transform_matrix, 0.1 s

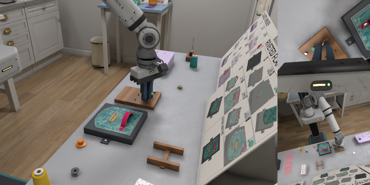R 651 233 30, 1 1 -100, -58 -82 -1, 11. Camera 845 -495 472, -25 83 -49, 95 30 2
matrix: 0.817 -0.576 0.010 0.651 -0.576 -0.817 0.005 0.233 0.005 -0.010 -1.000 0.030; gripper: 0.011

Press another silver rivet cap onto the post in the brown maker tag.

matrix: 0.817 -0.577 0.010 0.651 -0.577 -0.817 0.005 0.233 0.005 -0.010 -1.000 0.030; gripper: 0.009
